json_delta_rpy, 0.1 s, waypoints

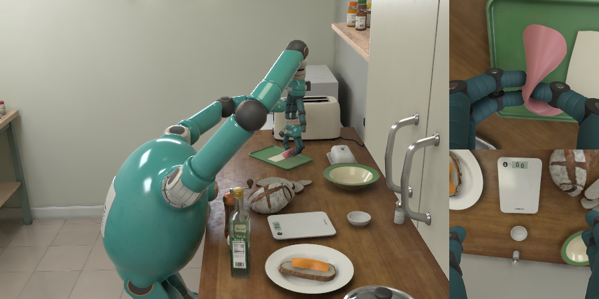R 451 -141 1302, 0 0 -100, 0 100 0, 126, tips 0 -75 146, 12 74 147, -12 74 147. L 606 425 948, 3 -3 -100, -49 87 -4, 0, tips 0 12 129, 12 -5 130, -12 -5 131. Base. Camera -44 -1793 1867, 14 92 -36, 99 -16 -4

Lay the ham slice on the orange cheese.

{"right": {"position": {"x": -0.5, "y": 0.0, "z": -0.5}, "rotation": {"roll": 0.0, "pitch": 0.2, "yaw": -0.1}}, "left": {"position": {"x": 0.1, "y": -0.1, "z": 50.9}, "rotation": {"roll": 0.4, "pitch": 0.4, "yaw": 0.2}, "thumb": {"thumb_x": 0.0, "thumb_y": 0.2, "thumb_z": -0.5}, "index": {"index_x": 0.0, "index_y": 2.0, "index_z": 0.0}, "middle": {"middle_x": 0.0, "middle_y": 1.8, "middle_z": -0.8}}, "base": {"forward": -0.1, "left": -0.1, "turn_left": 0.0}}
